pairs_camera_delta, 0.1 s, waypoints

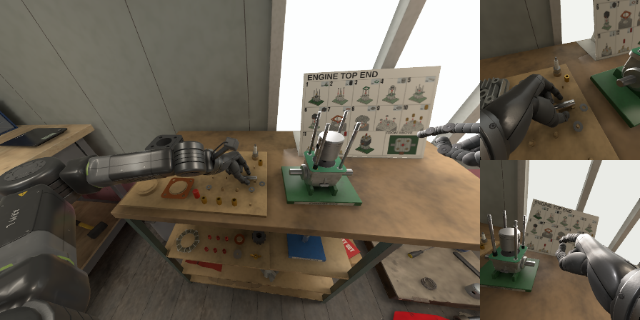R 375 6 307, -25 35 90, 27 -87 42, 0, tips 33 78 94, 29 110 121, 5 40 64, -10 38 59, -22 37 55. L 24 54 533, 59 66 47, -12 64 -76, 17, tips 15 -23 125, 15 -67 126, 6 -44 74, -10 -40 66, -22 -39 60. Base. Head 25 30. Camera 409, -8 -77 -64

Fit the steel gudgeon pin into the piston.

R: position x=+0 y=+0 z=+0 rotation rx=-0.1 ry=+0.0 rz=+0.0 thumb thumb_x=+0 thumb_y=+1 thumb_z=+0 index index_x=+0 index_y=+0 index_z=+0 middle middle_x=+0 middle_y=+0 middle_z=+1 ring ring_x=+0 ring_y=-1 ring_z=+0 little little_x=+0 little_y=+0 little_z=+0 | L: position x=+1 y=+3 z=+2 rotation rx=+0.0 ry=-0.3 rz=+0.0 grip=-4 thumb thumb_x=-4 thumb_y=-4 thumb_z=+0 index index_x=+0 index_y=+1 index_z=+0 middle middle_x=+0 middle_y=+0 middle_z=+0 ring ring_x=+0 ring_y=+0 ring_z=+0 little little_x=+0 little_y=+0 little_z=+0 | base forward=+0 left=+0 turn_left=+0.0 | head pan=-1.0 tilt=+0.0
